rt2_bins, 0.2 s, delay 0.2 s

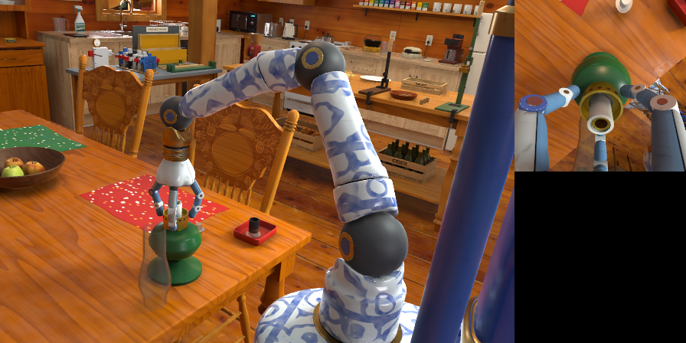R 532 -91 152, 0 0 -100, -100 1 0, 68, tips 0 -43 146, 36 20 146, -37 21 147. Base. Camera -32 684 654, 39 -84 -37, -89 -45 8

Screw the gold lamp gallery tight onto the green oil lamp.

0 128 128 128 128 128 128 150 128 130 128 126 127 128 130 127 128 128 128 128
